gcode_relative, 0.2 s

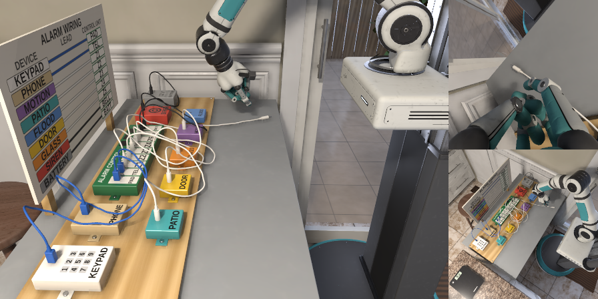R 437 -189 928, -46 -26 -85, 88 -18 -43, 22, tips 0 32 87, 14 -4 146, -6 -10 126, -9 11 147, 18 4 103. Base. Camera 458 944 1377, 4 -87 -49, -100 -4 -1

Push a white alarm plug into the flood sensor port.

G91 G1 X-13.9 Y-10.6 Z-25.3 A-1.3 B3.1 C-0.7 S26.5
